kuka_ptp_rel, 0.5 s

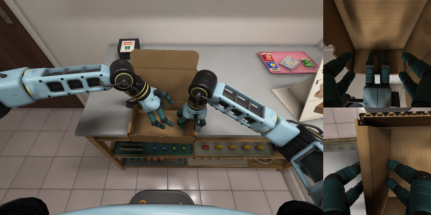R joints 46 34 -58 113 -123 106 156, 408 -111 832, 1 0 -100, 4 100 0, 29, tips 19 -21 131, 19 24 132, -19 24 131, -19 -22 131. L joints 85 40 -95 112 -83 52 66, 409 -15 899, -2 -56 -83, 100 -4 0, 78, tips 19 48 131, 19 -47 131, -19 -47 131, -19 47 131. Torso joints 652. Base. Head 1 55. Camera 126 1 1341, 58 1 -82, 1 -100 0

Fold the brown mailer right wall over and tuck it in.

R: PTP_REL {A1 -1.28, A2 2.25, A3 1.99, A4 1.22, A5 1.74, A6 -2.01, A7 -1.31}
R: GRIP(0.0)
R: SET_thumb({thumb_x 0.0, thumb_y 22.8, thumb_z -11.1})
R: SET_index({index_x 0.0, index_y -32.3, index_z -17.9})
R: SET_middle({middle_x 0.0, middle_y -32.6, middle_z -17.9})
R: SET_ring({ring_x 0.0, ring_y 33.1, ring_z -19.6})
L: PTP_REL {A1 -1.08, A2 -4.42, A3 -0.67, A4 -2.56, A5 -0.94, A6 -3.75, A7 1.20}
L: GRIP(78.7)
SET_torso({t1 -1.2})
